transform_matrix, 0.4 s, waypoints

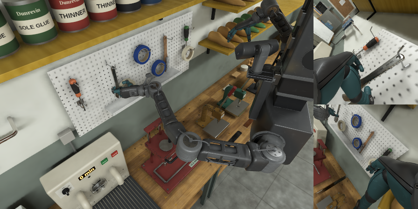R 256 -381 815, 0 0 -100, 100 0 0, 96, tips 15 -12 123, 21 106 124, 4 106 125, -13 107 122. L 820 108 711, 91 -41 -9, -41 -91 2, 28, tips 16 -18 107, 16 -77 107, 6 -44 73, -10 -40 65. Base. Camera 255 823 1366, 31 -66 -68, -92 -38 -5
right matrix: 0.000 1.000 0.001 0.256 1.000 0.000 0.000 -0.381 0.000 0.001 -1.000 0.815; gripper: 0.096; thumb: 0.015 -0.012 0.123; index: 0.021 0.106 0.124; middle: 0.004 0.106 0.125; ring: -0.013 0.107 0.122
left matrix: 0.090 -0.407 0.909 0.820 -0.021 -0.913 -0.407 0.108 0.996 0.017 -0.091 0.711; gripper: 0.028; thumb: 0.016 -0.018 0.107; index: 0.016 -0.077 0.107; middle: 0.006 -0.044 0.073; ring: -0.010 -0.040 0.065
base: 0.000 0.000 0.000

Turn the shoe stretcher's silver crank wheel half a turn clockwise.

right matrix: -0.001 1.000 0.001 0.256 1.000 0.001 0.000 -0.381 0.000 0.001 -1.000 0.815
left matrix: 0.090 -0.408 0.909 0.776 -0.021 -0.913 -0.407 0.128 0.996 0.017 -0.090 0.710; gripper: 0.029; thumb: 0.015 -0.017 0.107; index: 0.016 -0.078 0.107; middle: 0.006 -0.044 0.074; ring: -0.010 -0.040 0.066
